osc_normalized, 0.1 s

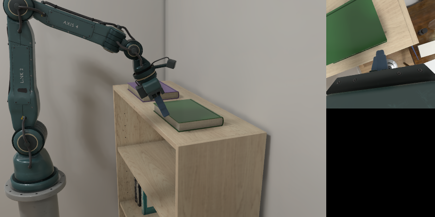R 396 -68 1110, 43 -7 -90, -17 -99 0, 0. Camera 25 -1016 1438, 34 89 -30, 93 -36 0

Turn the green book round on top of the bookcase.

[0.029, 0.008, -0.065, -0.005, -0.013, 0.000, 1.00]
